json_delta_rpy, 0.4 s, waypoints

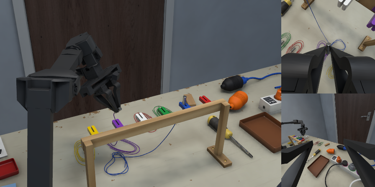R 268 -500 317, 72 69 -10, 68 -73 -10, 66. L 416 194 157, -38 -30 -87, -61 80 -1, 9. Camera -404 472 739, 78 -34 -53, -39 -92 1

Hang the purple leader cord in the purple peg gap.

{"right": {"position": {"x": 0.0, "y": 0.1, "z": 0.2}, "rotation": {"roll": 0.1, "pitch": 0.0, "yaw": 0.0}}, "left": {"position": {"x": -25.4, "y": 22.1, "z": 57.4}, "rotation": {"roll": -16.5, "pitch": 21.6, "yaw": -2.3}, "grip": 0.10}}
